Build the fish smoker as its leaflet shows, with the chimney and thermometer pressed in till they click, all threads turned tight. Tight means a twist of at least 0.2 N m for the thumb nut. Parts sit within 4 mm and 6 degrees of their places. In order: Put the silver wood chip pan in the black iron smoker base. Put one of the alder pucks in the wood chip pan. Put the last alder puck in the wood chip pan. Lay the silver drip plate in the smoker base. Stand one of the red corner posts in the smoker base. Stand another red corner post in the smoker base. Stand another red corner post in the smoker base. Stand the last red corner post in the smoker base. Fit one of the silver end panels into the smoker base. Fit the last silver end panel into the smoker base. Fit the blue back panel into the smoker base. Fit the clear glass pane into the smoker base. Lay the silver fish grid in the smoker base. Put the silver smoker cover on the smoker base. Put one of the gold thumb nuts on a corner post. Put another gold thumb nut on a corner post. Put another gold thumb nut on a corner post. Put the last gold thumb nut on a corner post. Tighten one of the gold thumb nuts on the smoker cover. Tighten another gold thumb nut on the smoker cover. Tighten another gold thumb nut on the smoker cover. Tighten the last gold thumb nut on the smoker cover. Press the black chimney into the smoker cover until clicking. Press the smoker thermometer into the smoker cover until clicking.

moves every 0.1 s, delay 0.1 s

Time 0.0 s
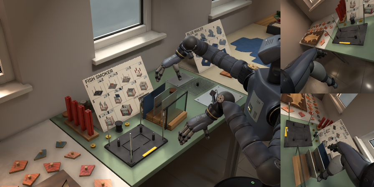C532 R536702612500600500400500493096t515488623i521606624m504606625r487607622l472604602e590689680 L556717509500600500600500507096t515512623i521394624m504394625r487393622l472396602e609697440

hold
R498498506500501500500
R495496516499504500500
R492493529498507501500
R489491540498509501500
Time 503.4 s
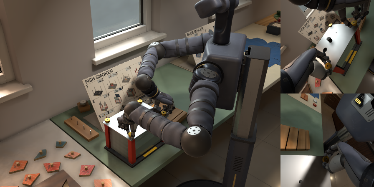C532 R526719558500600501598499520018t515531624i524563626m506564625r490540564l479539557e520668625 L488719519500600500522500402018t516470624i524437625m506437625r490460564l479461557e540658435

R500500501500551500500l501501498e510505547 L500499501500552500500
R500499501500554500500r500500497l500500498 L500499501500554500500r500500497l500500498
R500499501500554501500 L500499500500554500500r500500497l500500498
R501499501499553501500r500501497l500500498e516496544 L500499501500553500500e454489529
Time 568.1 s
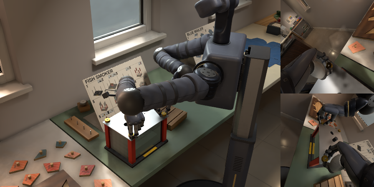C532 R526719560499600500405499469013t514533624i524564626m506557623r490543556l478542551e528684644 L488719520500600500470500595014t517468624i524437626m504442624r490457556l478458551e491646472

hold
Rt511522492i497485495m500495498 Lt497479492i498514495m501507497
Rt502504499i499497499m500499499 Lt499496499i500502499m500501499
Rt500499500i500501500m500501500 Lt500501500i500499500m500499500
Rt500498500i500503500m500502500 Lt500502500i499498500m500497500
Rt501497500i500503500m500503500 Lt499503499i499497500m500496500
Rt502494500i500506500m500507501r500499501l500499501 Lt499505500i499494500m500492501r500501501l500501501
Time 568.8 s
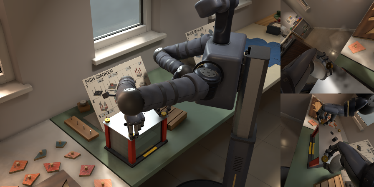C532 R526719560499600500405499470018t513530624i524566626m506559623r490543556l478542551e528684644 L488719520500600500470500595020t517472624i524434626m504440624r490457556l478458551e491646472

Rt502492500i500508500m500511501r500499502 Lt498506500i500494500m501491501r500501502l500500503
Rt501494500m501512501r500498506l501498505 Lt498504501i500497500r500502506l500501503
Rt501498500i500502500m500506501r500499504l501499504 Lr500501504l501503504
Rm500501501r500497504l501498504 L500500501m501499500r500501506l501502505
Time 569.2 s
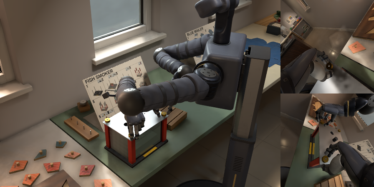C532 R526719559499600500405499470036t515522624i524574626m506571625r490541560l478540554e528684644 L489719519500600500470500595033t515477624i523429626m505430625r490459560l478459554e491646472

Ri500498500r500499505l500499504 Lr500501505l500500503
Rl500500504 Ll500499503
Ri499499500
hold
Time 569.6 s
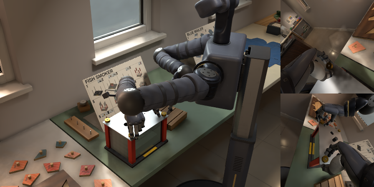C532 R526719559499600500405499470034t515523624i524573626m506571625r490540565l478539559e528684644 L489719520500600500470500595033t515477624i523429626m506430625r490460565l478460559e491646472

Rr500500501 Lr500500501
Ll501501501
hold
Ri500500499
R501501501499501499500
Lt499500500
Ri501498500
hold
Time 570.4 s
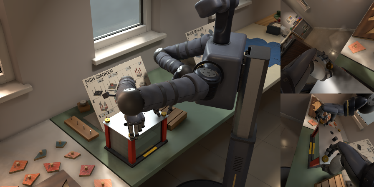C532 R526719560500600499404500471034t515523624i523572625m506571625r490540566l478539559e529685644 L489719520500600500470500595033t515477624i523429626m506430625r490460566l479461560e491646472

hold
R500500499500495500500m501499500 L499500500500495500500
R500499497500488500500 L498499500500488500500
R499499497500479500500 L498499500500479500500
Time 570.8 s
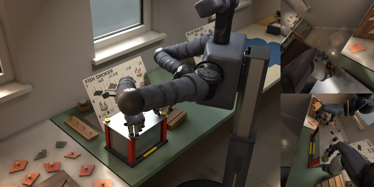C532 R527719559500600499405500468033t515523624i524570625m506570625r490540566l478539559e529684645 L488719520500600500467500594033t514477624i523429626m506430625r490460566l479461560e491646472

R499499499500471500500 L499500500500471500500t501500500
R500500501500462500500e508478534 L500500500500463500500
R500500501500455500500m499501500 L500500500500455500500e509503486
R500500501500454500500 L500500499500454500500
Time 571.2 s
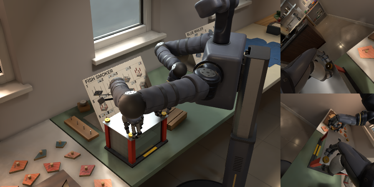C532 R527719559500600500427500432032t515523624i524570625m507570625r490540566l479539559e531678655 L488719520500600500431500573033t515477624i523429626m506430625r490460566l479461560e492648470

R500500500499456499500e502468517 L500500499500457500500
R499500500499458499500 L500500499501459500500
R498499500499460500500i499500501 L500500499501460501500
R499499500499461500500e495498492 L501500499500461500500e521502477
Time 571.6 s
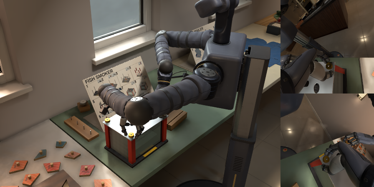C532 R527719559500600501484501401032t515523624i524570625m506570625r490540566l479539559e531665662 L488719520500600500401500514033t515477624i523429626m506430625r490460566l479461560e498650461

R499500499500458499500e495525484 L501500500500459500500
R499500500500453499500e493533475 L500499500500454500500
R500500500500449500500 L500500499500450500500
R500500499500447500500 L501500499500448501500
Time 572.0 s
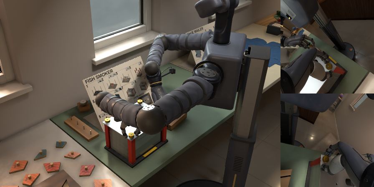C532 R526719559500600500546500411033t515523624i523570626m506571625r490540566l479539559e529671656 L488719520500600499412500452033t515477624i523429626m506430625r490460566l479461560e509651451

R501500498500446500500 L501500499500448501500
R501500499500446500500e485493452 L501500499501447501500
R500500500501448500500 L501500500501448501500
R499500501501451501500e490484457 L502500500500452500500
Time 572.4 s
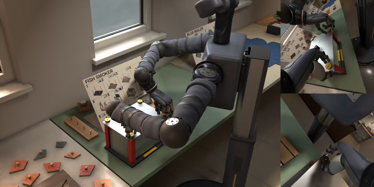C532 R526719558501600499596499472033t515523624i523570626m506571625r490540566l479539559e522672637 L488719519500600499473499404033t515477624i523429626m506430625r490460566l479461560e528655439

R500500501501454501500 L501500500500456500500
R500500501501459501500e496487467 L501500501500459501500e526506493
R500500500501464501500 L501500501500464501500i501500500
R499500500501472501500 L500500501500472500500
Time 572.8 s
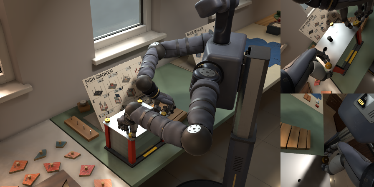C532 R526719558501600500592499539033t515523624i523570626m506571625r490540566l479539559e520666621 L488719519501600500540499408032t515477624i523430626m506430625r490460566l479461560e543657434

R499500500501480500500 L500500501500480500500
R500500501500490500500 L499500501500489500500
hold
R500500500
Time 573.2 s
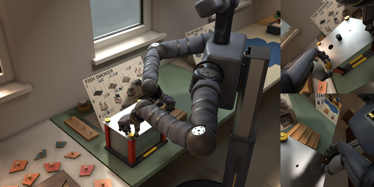C532 R526719558501600500576499565033t515523624i523570626m506571625r490540566l479539559e519665615 L488719519500600500566500425033t515477624i524429626m506430625r490460566l479461560e545658434

L501500500
Rt500504500i501494499m500495500 Lt500495500i499506500m500505500
L500500500500501500500
R500500500500501500500i500494500m500495500 L500500500t500495500i500507500m500505500
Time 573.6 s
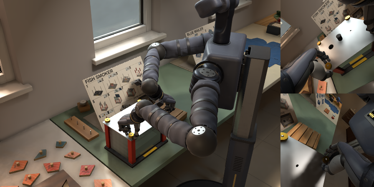C532 R526719558500600500576500565028t515525624i524567625m506569625r490540566l479539559e519665615 L488719519500600500566500425028t515475624i524432626m506432625r490460566l479461560e545657434

R500500500500502500500t500503500i500496500m500495500 L500500500500502500500t500495500i500507500m500505500
R500500500500503500500t499503500i500501500m500495500 L500500500500503500500t500496500i500507500m500505500
R500500500500507500500m500495500 L500500500500507500500t500499500i500503499m500501500
R500500500500513500500t500503501m500501500 L501500500500513500500t500494498i499504498m500502498r500500499l500500499
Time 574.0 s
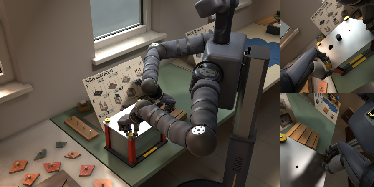C532 R526719558500600500578500562021t515528624i524565625m506564626r490540566l479539559e519665616 L488719519500600500563500422020t515472625i524437627m506437626r490460566l479461560e545657434

R500500500500521500500t501500500i499499500m500498499e500501514 L501500499500521500500t500488496i499507497m500504497r500500497l500500497
R500500500500528500500t501505499i499496499m500495498r500500499l500500499 L500500499500528500500t501485495i498509497m500506497l501500497
R500500501500535500500t501510497i499494499m500492497r500500497l500500497 L500500500500536500500t500487496i498510497m500507498r500500497
R500500501500541500500t501512497i499494499m500492497l501500497 L500500501500541500500t499489497r500500497l501499497
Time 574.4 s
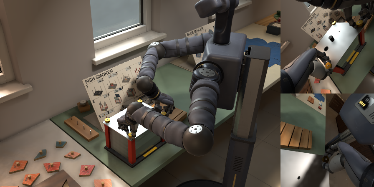C532 R526719558500600501595500531020t515529624i523564625m506564626r490540566l478540559e519666621 L488719519500600500533500406017t518469624i524437626m506437625r491460564l479461557e543657434

R499500501500546500500t502512497i499495499m500491497r500500497e506507540 L501500501500546500500t496489497
R500500501499549500500r500500497l501501498 L500500500500550500500t494489497r500500497l500500498
R500500501499551500500t505511497i499494498l500500498e511502546 L499500500500551500500r500500497l500500498
R499500502500551500500t507511497r500500497l500500498 L498500500500552500500t491490497i499507498l500500498
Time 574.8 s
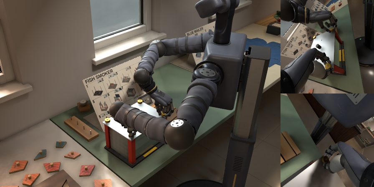C532 R526719558500600500593500463017t511531624i523563625m507562625r490540562l479540556e522670637 L488719519500600500464500407014t522467624i523439625m505437625r491460560l479461555e529655439

R500499502500551500500t509511497r500500497l500500498e510499526 L497499501500552501500t489491497i500505499m500507497r499499497l500499498e455490528
R501500503499551500500t511511497m499494497l500501498e516493541 L496499502500551501500t488493497i500504499m500508497
R502500505498548500500t512511497i499494498m499498499r500501498l500501498 L495499504499548501500t493491497i499505498l500499499
R504499506499544500500t513510497r500501498l500501498 L496499505499544501500
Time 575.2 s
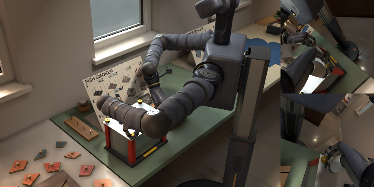C532 R525719558500600501541500409013t509532623i524563625m506557623r490540559l479540553e527668654 L489719518501600501410501457008t524463622i523444624m506437625r490460557l479460552e511652449

R504499503499540500500t512511497 L498499505500540501500i499505499r500499499l500499499
R503500501500536500500r499501499l500501499 L497499505500537501500
R504500501500530500500t513510497i498492498 L497499505500531501500e482495521
R505500501500523500500t513511497m500499500r499501499 L498499505500524501500r500498499e487493516
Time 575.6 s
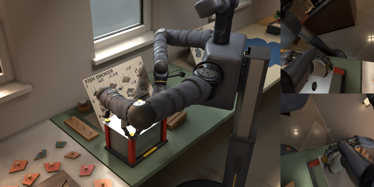C532 R525719559501600500485500401013t510532623i524563625m505558624r490541557l478542551e531663662 L488719518501600500401501514003t528458621i523442625m506439625r490459557l478459551e500650460

R506500500499515500500r500502499 L499499504500515502500e492496511
L499499504500507502500e497500504
L498499504
hold
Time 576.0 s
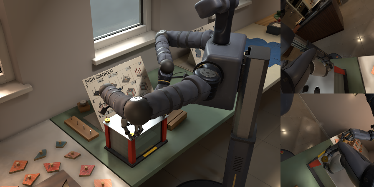C532 R525719559500600499467499406015t513531623i524563625m505559624r490543556l478542551e532666663 L488719518501600500405501532000t529454619i523442625m506440625r490457556l478458551e497649463

hold
R501500501500500500500 L501499501500500500500
hold
Lt489499500i499506498m500507498
Lt490498500
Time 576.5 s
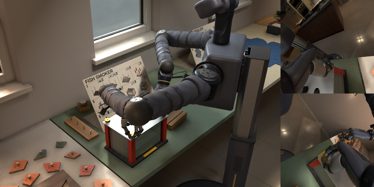C532 R525719559501600499467499406015t514531624i524563625m505559624r490543556l478542551e532666663 L489719518502600500405502532000t527456620i523445625m506440625r490457556l478458551e497649463

Rt508511497m500499500 Lt491498500
R503500500500496501500t504505499i499497499m500499500 L499500505500496502500t491501501i500501499m500504498r500500501l500500501
R504500499501491501500t500499500i500501500m500501500 L498500507500492502500t492510503i501493501m500497500r500503503
R504501500501484500500t500498500i500502500m500502500 L498500507500485502500t490519504i501487501m500491500r500502505l501502505
R504501500500477500500t501498500i500503500m500503500 L498500506500477502500t490521504i501486501m500491500r500502508l500502504
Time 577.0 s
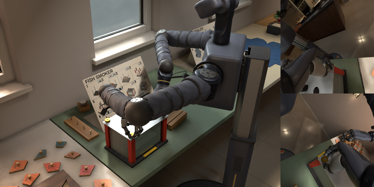C532 R525719559500600499472499404017t513530624i524564625m505559625r490543556l478542551e531665663 L488719518501600500404502527000t527456621i523444625m506438625r490458557l478458552e498649462

R501500501500473500500t501497500i500504500m500503500 L498500505500472502500t485524504i500490500m500492500l500501503
R499500502500471500500t502495500i500505500m500509500r500499502l500499501 L497500505500471501500t483523503m500497500r500500504l500500502
R499500501500474500500m501510500r500498506l501498505 L499500501500474500500t491509500r500500502
R501500500500480500500t501498500m501508500r500499504l500499504 L500500499500480500500t499499500l500500502
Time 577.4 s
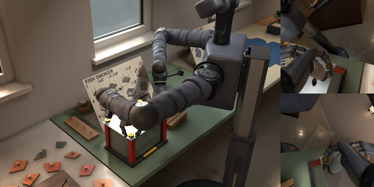C532 R526719559500600500510500400026t514525624i524568625m505565625r490543556l478542551e530662661 L488719520500600500401500489035t515480625i524430625m506429625r490460565l478460556e502651457

R501499499500488500500m501502500r500497504l501498504 L501500498500488501500t503495500l500500502
Rr500498504l501498503 Lt503495500e503496498
R500500501l501499504 L500500501
Ll501500501
